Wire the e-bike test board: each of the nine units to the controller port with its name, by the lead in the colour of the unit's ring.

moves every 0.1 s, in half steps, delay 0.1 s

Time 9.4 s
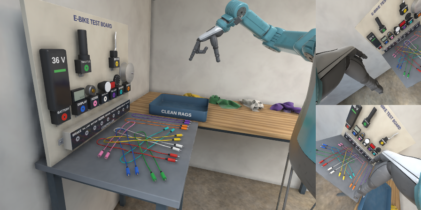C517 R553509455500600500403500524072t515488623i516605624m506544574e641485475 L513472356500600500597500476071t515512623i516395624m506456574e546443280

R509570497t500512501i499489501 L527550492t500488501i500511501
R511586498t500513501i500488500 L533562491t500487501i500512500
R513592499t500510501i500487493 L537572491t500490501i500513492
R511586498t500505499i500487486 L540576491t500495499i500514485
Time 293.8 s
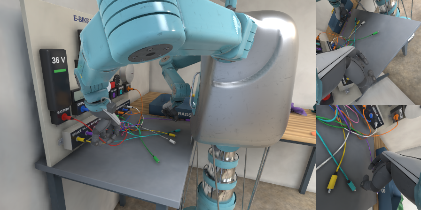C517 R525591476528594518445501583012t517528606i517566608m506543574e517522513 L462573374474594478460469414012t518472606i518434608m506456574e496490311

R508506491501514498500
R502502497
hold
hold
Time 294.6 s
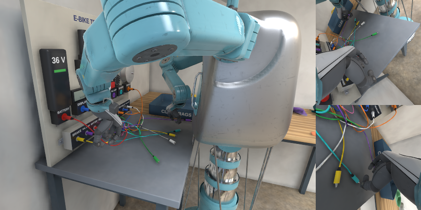C517 R532592474530594516452500588012t517528606i517566608m506543574e522522510 L466573373474594478460469414012t518472606i518434608m506456574e500490310

hold
hold
R494502501
hold
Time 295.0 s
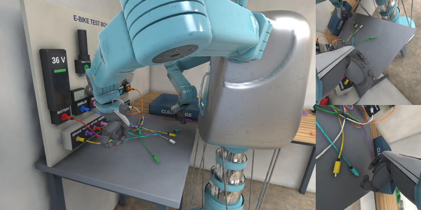C517 R534592473530594516453500588012t517528606i517566608m506543574e525522509 L468573373474594478460469414012t518472606i518434608m506456574e503490309

hold
hold
hold
R492520497505500489500
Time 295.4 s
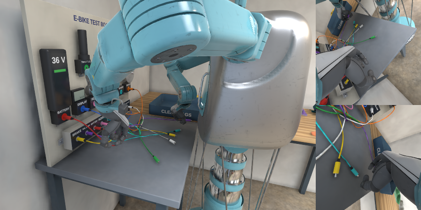C517 R535592473530594516453500588012t517528606i517566608m506543574e525522509 L469573373474594478460469414012t518472606i518434608m506456574e503490309

R487540494511502481500
R486552493514502476500
R485554494513500477500
R491546496507500486500
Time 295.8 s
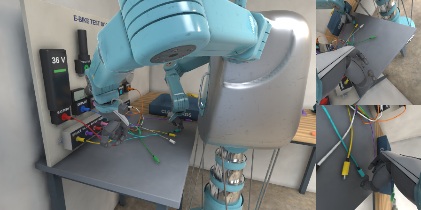C517 R532603472546585524453500588012t517528606i517566608m506543574e525527502 L469573373474594478460469414012t518472606i518434608m506456574e503490309

R496532499
hold
R500504500
R500504500t501505500i501496500
hold
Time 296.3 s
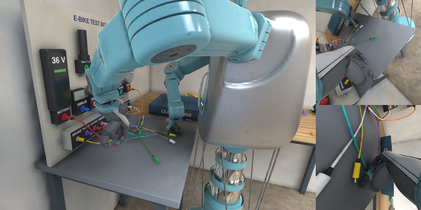C517 R532606472547585525453500588011t517528606i517566607m506543574e525529500 L469573373474594478460469414012t518472606i518434608m506456574e503490309

hold
Ri500496501
Ri500496501
Rt500501501i500496501
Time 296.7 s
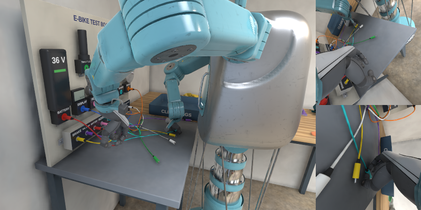C517 R532606472547585525453500588005t517533606i518562607m506543574e525529500 L469573373474594478460469414012t518472606i518434608m506456574e503490309

Rt500502501i500496501
Rt500503500i500496500
Ri500495500
Rt501502498i501497498
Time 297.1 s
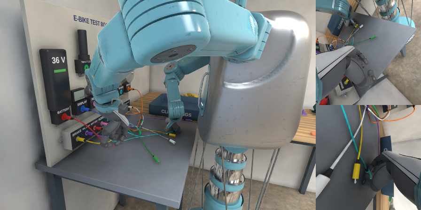C517 R531605472546585525453500588002t517534606i518559608m506543574e525529500 L469573373474594478460469414012t518472606i518434608m506456574e503490309

Rt502511494i502489494m500500498
Rt503519488i504482488m500500497
R503498499t503522487i504480487m500500497
R503490499t504522486i505479486m500500497
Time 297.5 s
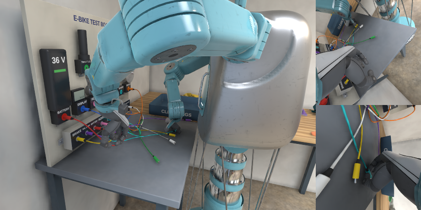C517 R532606472547585525453500588001t517535606i518559607m506544572e525529500 L469573373474594478460469414012t518472606i518434608m506456574e503490309

R506482495500502500500t503521487i504480487m500500497
R513478485500508500500t502517489i503483489m500500497
R519474472500512500500t501514492i503487493m500500497e490490483
R526472462501516498500t501510494i502490495m500500497e483484472
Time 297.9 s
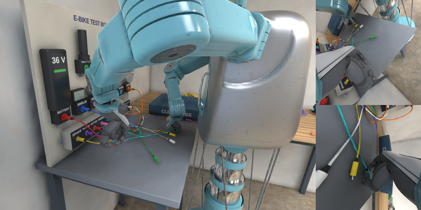C517 R534602470548585523457500590001t518535607i519558608m506544568e524528499 L469573373474594478460469414012t518472606i518434608m506456574e503490309

R528470456501520498500m500500497e484484467
R530470453500522500500i502490494m500500497e485484465
R526466455500516500500e490494472
R519456462e491492477
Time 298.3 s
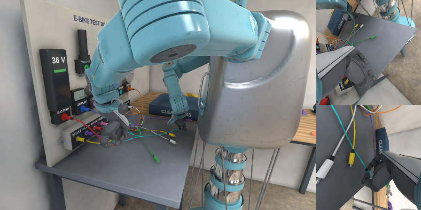C517 R540595460550585516470500595001t518535606i519558608m506544564e521525492 L469573373474594478460469414012t518472606i518434608m506456574e503490309

R506446477498494499500m500501499e484470482
R489436495498482499500e473442486
R471438514501476498500e472430498
R451444530501476498500e478430514
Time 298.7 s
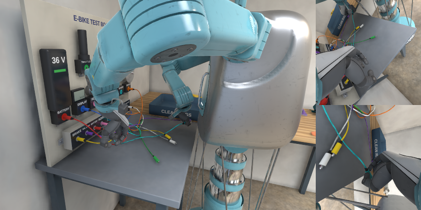C517 R540583457549585519463501593001t519535606i518558608m506545563e517515490 L469573373474594478460469414012t518472606i518434608m506456574e503490309

R438450538501478498500e485432529
R430454542501478498500t500511494i502489493e488422525
R430458542501474498500t500510495i502490494e489404517
R434462540501468498500e492398504
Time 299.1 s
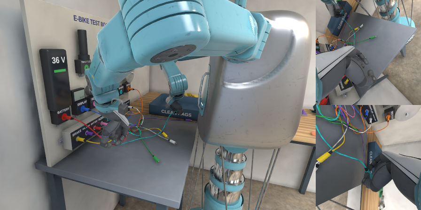C517 R524572467545584529446500584001t518535606i518558608m506545563e514498495 L469573373474594478460469414012t518472606i518434608m506456574e503490309

R442468536501464498500e499416502
R450476531500462500500e504440508
R458482527502460501500t501512493i503488492
R462486525503460499500i503488493m500501499
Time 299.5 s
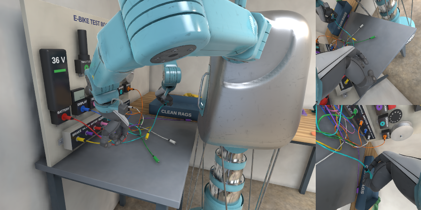C517 R514567473538584540427500568001t518535606i518558608m506545563e514484497 L469573373474594478460469414012t518472606i518434608m506456574e503490309

R464488521501462498500e508484527
R467492521500462500500t500509495i500490494
R470494519500462500500t501508496
R472492517502462501500t503508497i496491494
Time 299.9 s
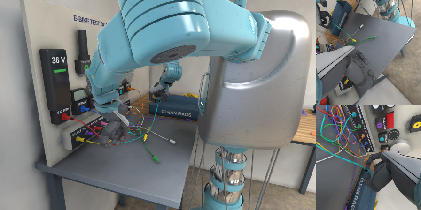C517 R506565478525583550411500545000t516536605i521557608m506546562e516480502 L469573373474594478460469414012t518472606i518434608m506456574e503490309

R472494517503460499500t503509496e513494538
R472494517501460498500e518512558
R473496518500462500500t502511495i502489493e521510555
R473496518502462501500t502513494i503487492
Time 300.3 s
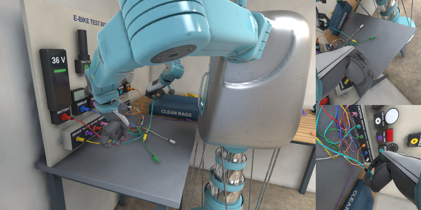C517 R498563483508582556401501514001t517535605i518557608m506546562e519480511 L469573373474594478460469414012t518472606i518434608m506456574e503490309

R473494515502462501500
R473494515502462501500t501509496i502490494e526492547
R473496518500462500500e535508562
R473496518500462500500t502510495i503489493e542520570
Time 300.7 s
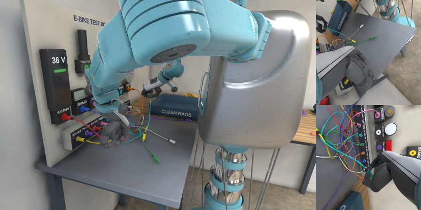C517 R493562485494582557401500489001t517536606i518557608m506546562e525478521 L469573372474594478460469414012t518472606i518434608m506456574e503490309

R473494518502462501500t502513493i503487491e546522567
R472494517502460501500t502515492i502485490e552520566
R473496515502460501500t503517491i500483488e556526564
R473496518502462501500t504519489i503481486e557526558
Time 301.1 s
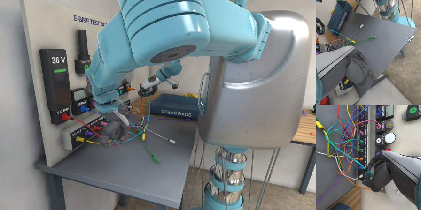C517 R486561489477581554408500461001t517536605i519557607m506546562e535483535 L469573373474594478460469414012t518472606i518434608m506456574e503490309

R473494518502462501500t504521487i505480484e556518550
R473494518500462500500e556514545
R472494517500460500500e550506536
R472496517501460503500e538494523
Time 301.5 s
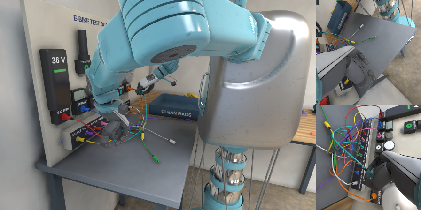C517 R480560492463580546422501437000t518536605i518557607m506546562e547486544 L469573373474594478460469414012t518472606i518434608m506456574e503490309

R472496517501462503500e528478516
R472494517500462500500e517468507
R470498516499462497500e507466500
R467500516498462496500e492460490
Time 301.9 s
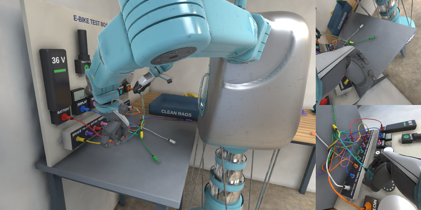C517 R473559496450580534444501417000t518536605i518557607m506546562e550480546 L469573373474594478460469414012t518472606i518434608m506456574e503490309

R468504515495466494500
R472502510496476492500
R477504506497484491500
R478502504496488492500
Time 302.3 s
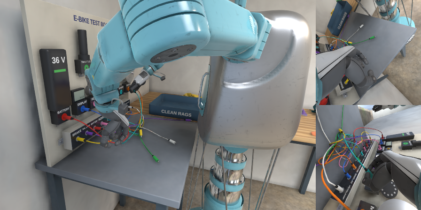C517 R467559498448583521463501407000t518536605i518557607m506546562e545472540 L469573373474594478460469414012t518472606i518434608m506456574e503490309

R478504504494488491500e472492476
R475510505494490484500e473504479
R473520508494494477500e461514471
R479516505496498481500e470512477
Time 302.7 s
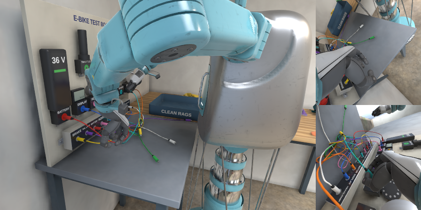C517 R462561499455588514470500404000t518536605i518557607m506546562e538472535 L469573373474594478460469414012t518472606i518434608m506456574e503490309

R492506502e487508491
R500500500500500500500e502500501
hold
hold
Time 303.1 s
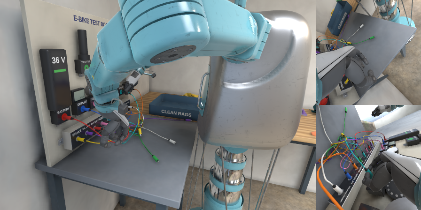C517 R460563499460591513471500404000t518536605i518557607m506546562e537473534 L469573373474594478460469414012t518472606i518434608m506456574e503490309

hold
hold
Rt502520488i505479484
hold
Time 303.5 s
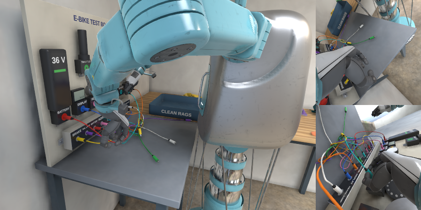C517 R460563499460591513471500404000t518536605i518557607m506546562e537473534 L469573373474594478460469414012t518472606i518434608m506456574e503490309

hold
hold
hold
R496504502501496503500
R493508503501494506500
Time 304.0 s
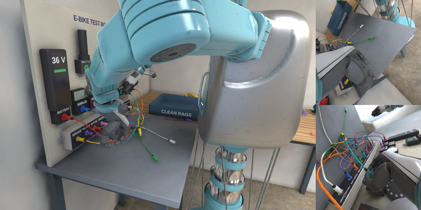C517 R460563499459590513471500404000t518536605i519557607m506546562e537474534 L469573373474594478460469414012t518472606i518434608m506456574e503490309

R493512503501492506500
R493512503503492507500
R492506502
R492502502
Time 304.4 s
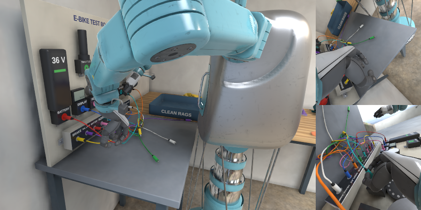C517 R458565500455588512476500403000t518536605i519557607m506546562e537477535 L469573373474594478460469414012t518472606i518434608m506456574e503490309

R492500502
R492498502
R493494503
R496490502t503518489i505480484
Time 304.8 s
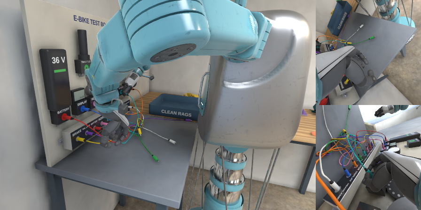C517 R457565500455588512476501403000t518536605i519557607m506546562e536478534 L469573373474594478460469414012t518472606i518434608m506456574e503490309

R498486503
R497486505t502520489i505479483
R496486507
R494484505t502520488
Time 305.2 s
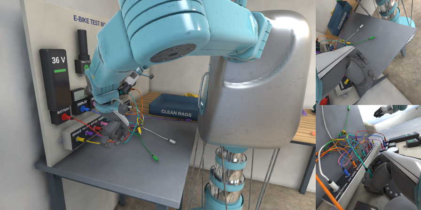C517 R456563500455589511477500403001t518536606i519557608m506546562e536477534 L469573372474594478460469414012t518472606i518434608m506456574e503490309

hold
hold
hold
hold
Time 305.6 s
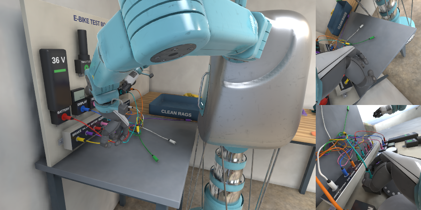C517 R456562500455589511477500403001t519536606i519558608m506546562e536476534 L469573373474594478460469414012t518472606i518434608m506456574e503490309

hold
hold
hold
hold
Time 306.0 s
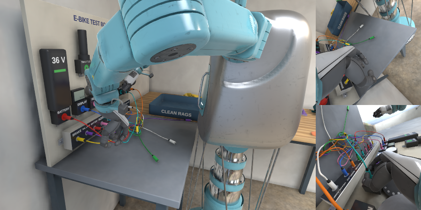C517 R456562500455589511477500403001t519536606i519558608m506546562e536476534 L469573373474594478460469414012t518472606i518434608m506456574e503490309

hold
R497498505
R493500503
R492500504
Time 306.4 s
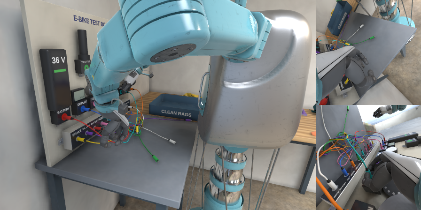C517 R456562500455589511477500403001t519536606i519557608m506546562e536476534 L469573373474594478460469414012t518472606i518434608m506456574e503490309

R489498505e504510505
R483496510e501510503
R480494515e500506500
R484492513
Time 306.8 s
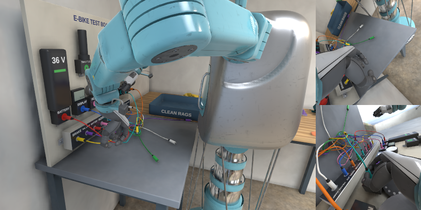C517 R455563501455589511477500403001t519536606i519557607m506546562e535478534 L469573372474594478460469414012t518472606i518434608m506456574e503490309

R487492513
hold
hold
R494496505
R501498503
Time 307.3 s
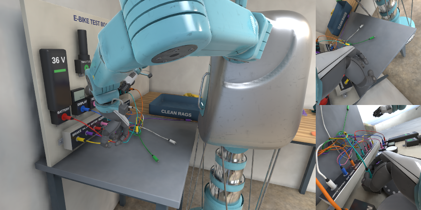C517 R455562501455589511477501403001t519536606i519557607m506546562e535478534 L469573372474594478460469414012t518472606i518434608m506456574e503490309

R503500499
R503500499
hold
Rt500516492i504483487
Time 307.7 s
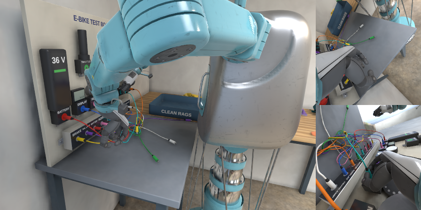C517 R455563501455588512476501403001t519536606i519557607m506546562e536478534 L469573373474594478460469414012t518472606i518434608m506456574e503490309

Rt500505497i501493496
Rt500499500i500501500
Rt500499500
R499500502t500498500i500502500
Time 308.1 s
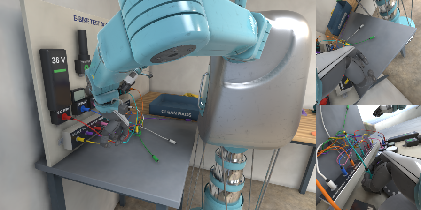C517 R455562501455588512476500403003t519534606i518559608m506546562e536478535 L469573373474594478460469414012t518472606i518434608m506456574e503490309

Rt501497501i500502500
Rt500494500i499506500m500499502
Rt499495500i499507500m500498506
Ri499505500m500498507
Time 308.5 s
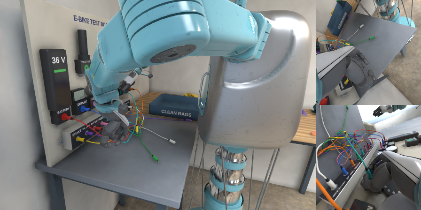C517 R455562501454588512476501403011t519529606i518564608m506544564e536478535 L469573373474594478460469414012t518472606i518434608m506456574e503490309

Rm500499507
R503498499t499500500m500500506
R512484496m500500505
R523468494498502499500
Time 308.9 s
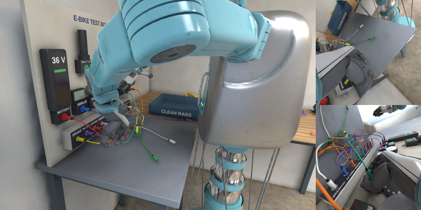C517 R456561500454588511476500403012t518528606i517566608m506543573e537476535 L469573373474594478460469414012t518472606i518434608m506456574e503490309

R541462494494506498500
R557470495487512498500
R569486498479518495500
R572500501473522494500
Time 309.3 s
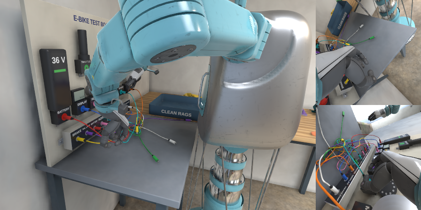C517 R467555499457590507468492406012t517528606i517567608m506543574e546471541 L469573373474594478460469414012t518472606i518434608m506456574e503490309

R573508503472524495500
R574508504471524497500
R574510504472524498500
R572512505477526499500
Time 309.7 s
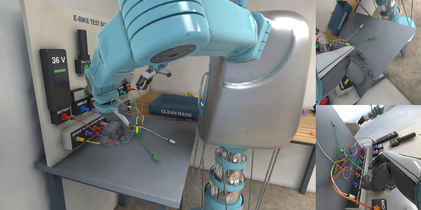C517 R485557500459591495450473418012t517528606i517567608m506543574e564478552 L469573373474594478460469414012t518472606i518434608m506456574e503490309

R557514505486530500500
R542518506494534498500
R527520506503536495500
R520520506507536493500
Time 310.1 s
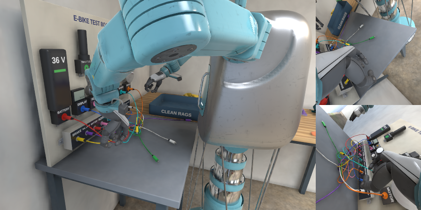C517 R493561501460592501433471432012t517528606i517567608m506543574e575484555 L469573373474594478460469414012t518472606i518434608m506456574e503490309

R517520507509536494500e503520502
R520522506509536494500e499528502
R522522507508536491500e494528501
R520520506508536491500e487530498
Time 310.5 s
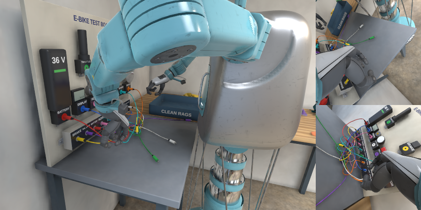C517 R497565503467593516416478451012t517528606i517567608m506543574e574489556 L469573373474594478460469414012t518472606i518434608m506456574e503490309

R520520506507536493500e482528498
R523520506507534493500e477528494
R523520506507536490500e473530494
R525520505507536490500t500497500i500502500e470532491
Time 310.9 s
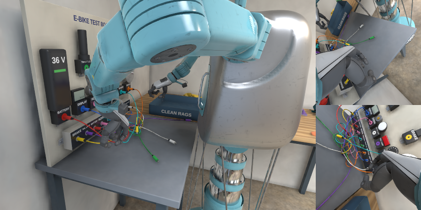C517 R503570505481594529403487477012t517528606i517567608m506543574e570495554 L469573373474594478460469414012t518472606i518434608m506456574e503490309

R525520505506536492500t499491502i499508500
R527518504504536491500t498487503i498513502
R528518505505536489500t497484510i498516511
R528520505505536489500t498485514i499514517
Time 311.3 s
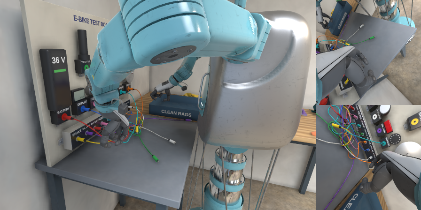C517 R509573506494594535400494500031t516515611i515579612m506543574e562500552 L469573373474594478460469414012t518472606i518434608m506456574e503490309

R529522503502536489500t500489513
R529520503502536489500t501493508i501505506
R532520502501536488500t502497503i500502501
R532520502501536488500e475520483
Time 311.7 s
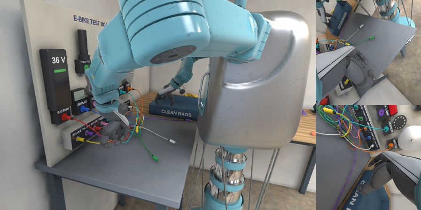C517 R516578507511593535404501526048t516503624i515590625m506543574e556506548 L469573373474594478460469414012t518472606i518434608m506456574e503490309

R534522504501536488500e480518487
R534520504498536489500t499499500e487520487
R535520502498536489500e493520493
R536520500498536489500t499500500
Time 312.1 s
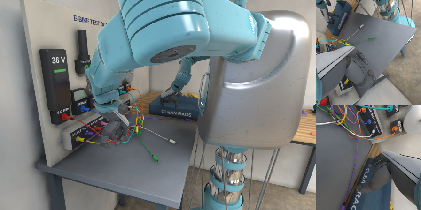C517 R525583507529592528416510554049t516503624i515590625m506543574e553510546 L469573373474594478460469414012t518472606i518434608m506456574e503490309

R538522501495534489500
R538520501495534489500
R539520503495536489500
R539520500494536491500
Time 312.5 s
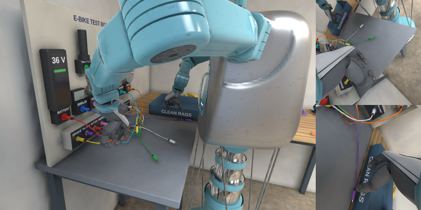C517 R533587507540590517432517571049t515503624i515590625m506543574e555514545 L469573373474594478460469414012t518472606i518434608m506456574e503490309

R536518500496532492500
R530516501497524493500
R516508501498514496500
hold
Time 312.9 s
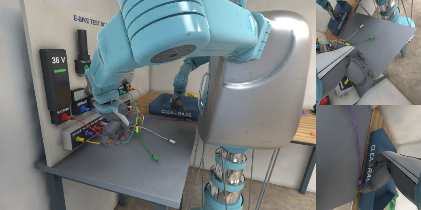C517 R539590506547588506447522582049t515503624i515590625m506543574e558517546 L469573373474594478460469414012t518472606i518434608m506456574e503490309

hold
hold
R502520501
R503538502e499510494
R503544502e497512493
